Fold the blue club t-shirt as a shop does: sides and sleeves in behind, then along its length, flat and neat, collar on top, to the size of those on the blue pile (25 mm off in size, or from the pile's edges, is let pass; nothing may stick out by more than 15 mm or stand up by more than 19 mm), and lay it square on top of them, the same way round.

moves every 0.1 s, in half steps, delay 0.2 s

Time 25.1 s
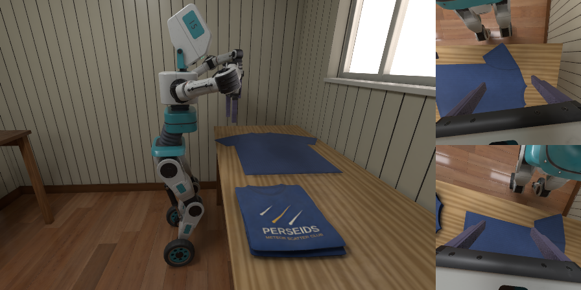C520 R520570541500600500482500598128e512514467 L533550624500600500482500598128e489496683

hold
E490496
E465486
E431473
E401461
E384454
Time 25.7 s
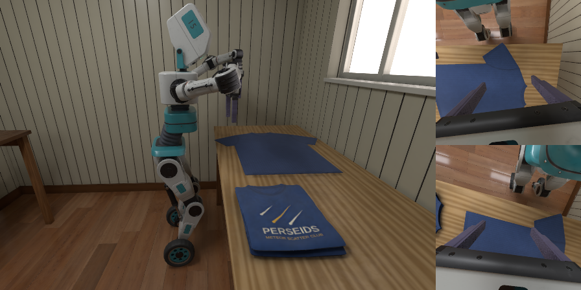C520 R520570541500600500482500598128e512514467 L533550624500600500482500598128e489496683

E386455
E406463
E440476
hold
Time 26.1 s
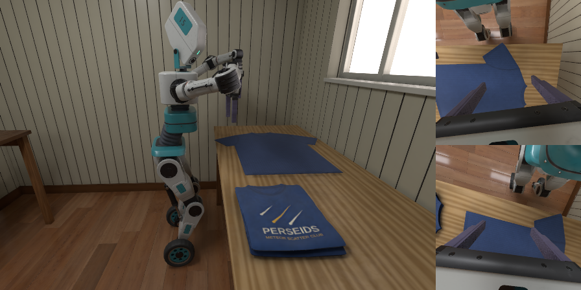C520 R520570541500600500482500598128e512514467 L533550624500600500482500598128e489496683

hold
hold
hold
hold
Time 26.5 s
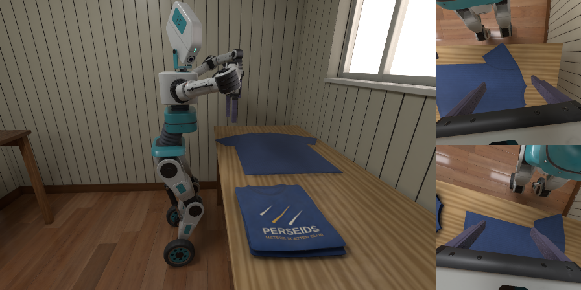C520 R520570541500600500482500598128e512514467 L533550624500600500482500598128e489496683

hold
E501501
E516505
E544515
E578526
E606535
E619540
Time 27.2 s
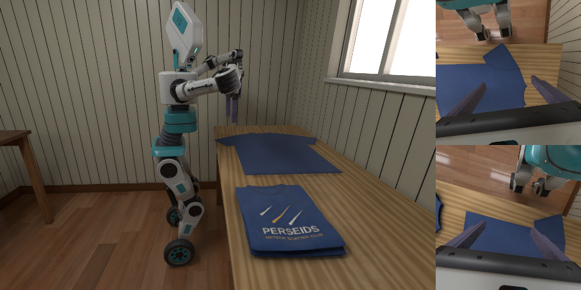C520 R520570541500600500482500598128e512514467 L533550624500600500482500598128e489496683

E615538
E594531
E560520
hold
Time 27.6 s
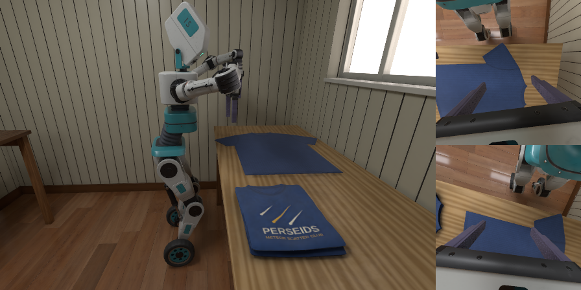C520 R520570541500600500482500598128e512514467 L533550624500600500482500598128e489496683

hold
hold
hold
hold
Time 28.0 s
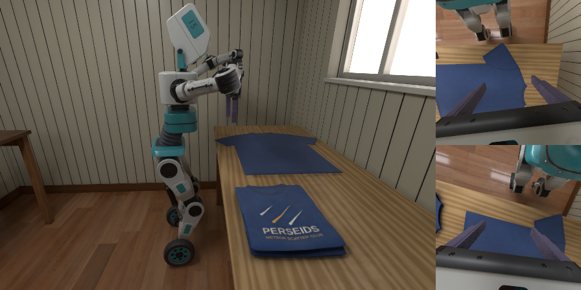C520 R520570541500600500482500598128e512514467 L533550624500600500482500598128e489496683

hold
R500500498500502500500 L500502500500498500500
R502502496500504500497 L498504498500496500497
R504504494500506500500 L496510498500494500500
R505506490500510500494 L494514498500492500494
R507510485500514500500 L492518497500488500500
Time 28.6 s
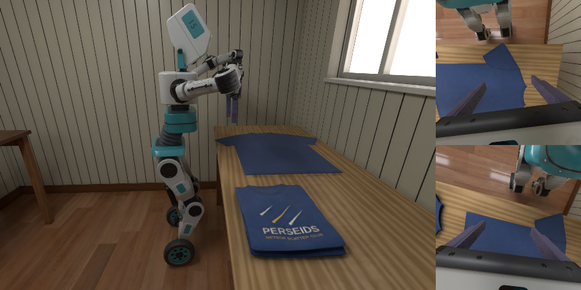C520 R520570540500600500483500599128e512514467 L533550624500600500480500598128e489496683

R507512482500516500495 L490522495500486500495
R507512480500520500500 L488526495500484500500
R509514479500522500494 L488530495500482500495
R512518475500524500500 L485532493500478500500
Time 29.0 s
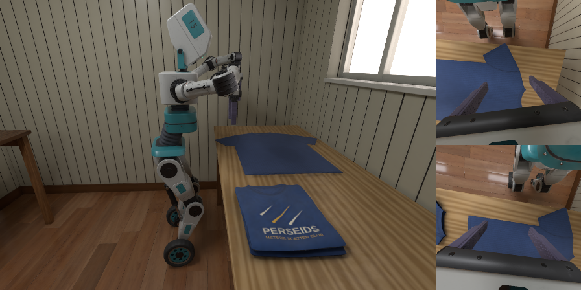C520 R521572537500600500493500600118e509516464 L531554623500600500472500596117e488497684

R512520473500528500494 L483536491500476500494
R512522471500530500500 L481538491500476500500
R514524469498530500494 L482542493500474500493
R514526467498532500500 L482544493498472500500e498504504
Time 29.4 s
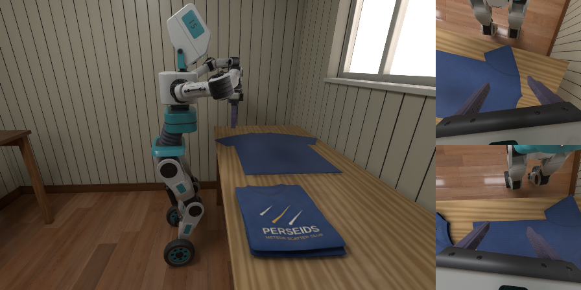C520 R524576531500600500515500599106e505519460 L528563621500600500455500589106e488498685

R514528467500534498493 L481546491498472500493
R516530465500534498500 L479548489500472500500
R516534465500534500493 L479552489500470500493
R516536463500536500500 L479552491500470500500
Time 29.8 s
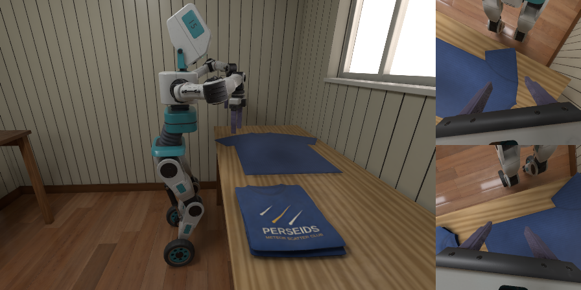C520 R527582524500600500539500592093e500522455 L523573620500600500437500578092e488500686

R516536463500536500492 L479552491500470500493
R516538463500536500500 L477552489500470500500
R516540465498536500494 L477554489498470500493e510510493
R516542465498536498500 L479556491498468500500
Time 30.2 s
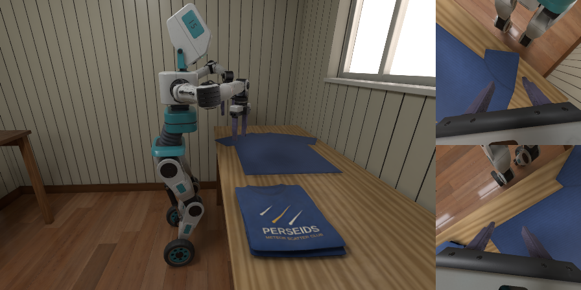C520 R531590516500600500563500578078e494526451 L519584617500600500421500561078e490503686

R516542465500536498493 L479554491500468500493
R516542465500534500500 L479552489500470500500
R516542465500534500494 L481552489500472500494
R514542467500532498500 L481552491500474500500
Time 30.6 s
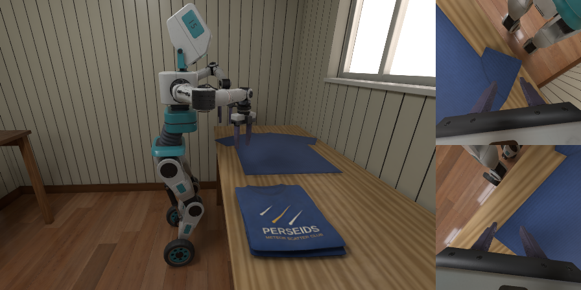C520 R534600508500600500582500558065e489529449 L514597615500600500408500540064e493506684

R512542469500530498494 L481550491498474500495
R514540469500530500500 L482546493498474500500
R512538471500528500496 L484544493500476500495
R510536475500524500500 L485542493500478500500e513514487
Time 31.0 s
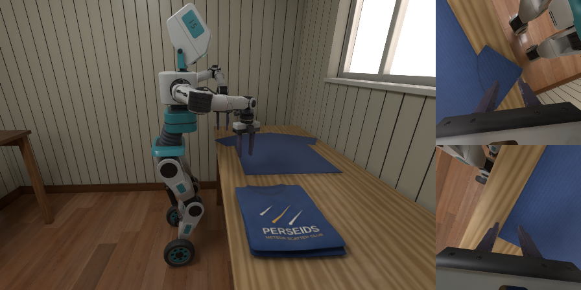C520 R537609501500600500593500536053e486531447 L510608613500600500402500520053e497511682

R511534477500522498497 L486538495500480500497
R511532479500520498500 L488532495500484500500
R507528482500518500497 L490528495500486500500
R507522485500516500500 L492524497500488500500
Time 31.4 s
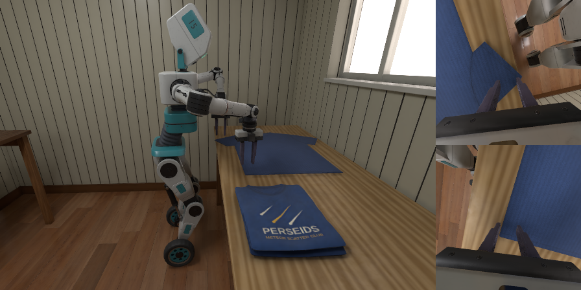C520 R540617495500600500598500518046e485532447 L506617612500600500400500504045e500515679

R505518490500512500500 L494520496500490500497
R504512494500508500500 L496514498500492500500
R502506496 L496508498
R502502498 L500504500
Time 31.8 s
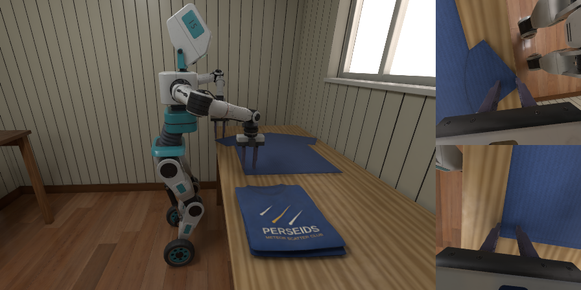C520 R541622492499600500600500508043e485533447 L505621611500600500400500496042e501519677

hold
R500500500
R500500500500502500500
hold
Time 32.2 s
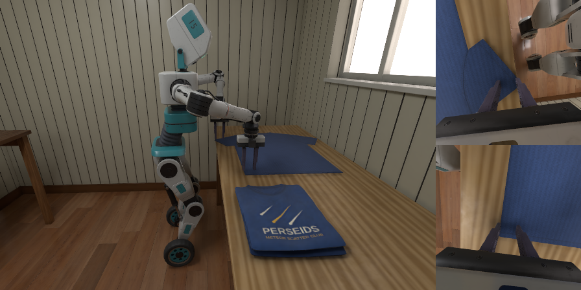C520 R541622492500600500600500506043e485533447 L505623611500600500400500495042e502520677

hold
R500502500 L500500500
L500502500
R500504500 L500504500
R502506500 L502506500
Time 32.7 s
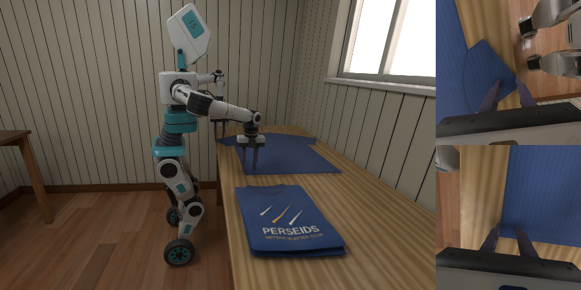C520 R541622492500600500600500505043e485533447 L505623611500600500400500495042e502520677

R502508498 L502506502
R502508498 L502508502
R502508498 L502508502
R500508500 L500508500
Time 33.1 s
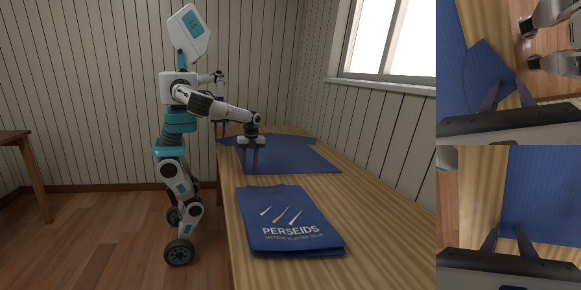C520 R541623492500600500600500506043e486533447 L505624611500600500400500495042e502520677

R500506500 L500508500
R502506500 L502506502
L502504502
R500506498 L502506502
